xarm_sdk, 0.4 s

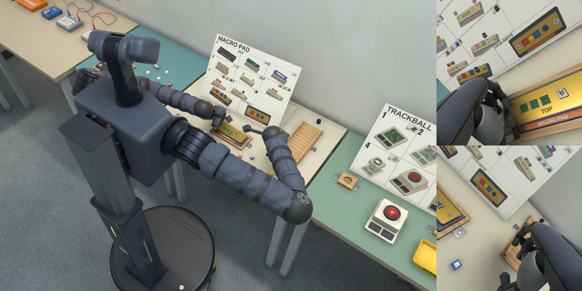R 443 -297 72, 0 0 -100, 97 22 0, 32, tips 15 14 108, 16 79 109, 6 43 74, -10 40 66, -21 39 59. L 450 -29 19, 0 0 -100, -98 -17 0, 5, tips 18 -32 107, 19 -60 108, 7 -44 74, -10 -40 66, -22 -39 59. Base. Camera -413 -671 1236, 50 37 -78, 59 -80 -1
right.set_servo_cartesian([442.8, -297.1, 71.7, -179.9, -0.2, 102.9])
right.set_gripper_position(281)
right.move_thumb(15.2, 14.4, 107.9)
right.move_index(15.6, 79.1, 108.7)
right.move_middle(6.3, 43.3, 74.0)
right.move_ring(-9.6, 40.0, 65.8)
right.move_little(-21.2, 38.8, 59.3)
left.set_servo_cartesian([450.4, -28.8, 18.7, -179.9, -0.1, -80.1])
left.set_gripper_position(44)
left.move_thumb(17.7, -32.0, 107.4)
left.move_index(18.6, -60.2, 108.1)
left.move_middle(6.6, -43.7, 74.4)
left.move_ring(-9.5, -40.1, 65.8)
left.move_little(-21.7, -39.3, 59.0)
base.move(0.0, 0.0, 0.0)

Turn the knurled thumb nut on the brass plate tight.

right.set_servo_cartesian([443.3, -296.8, 71.7, -179.9, -0.1, 102.9])
right.set_gripper_position(282)
right.move_thumb(15.0, 14.6, 108.5)
right.move_middle(6.3, 43.3, 74.1)
right.move_ring(-9.7, 39.9, 65.7)
right.move_little(-20.7, 39.0, 58.9)
left.set_servo_cartesian([452.3, -29.0, 18.5, -179.9, 0.0, -90.3])
left.set_gripper_position(0)
left.move_thumb(19.4, -49.3, 97.5)
left.move_index(21.2, -44.8, 98.5)
left.move_middle(6.6, -43.8, 72.0)
left.move_ring(-9.5, -40.1, 62.9)
left.move_little(-20.7, -39.3, 56.0)
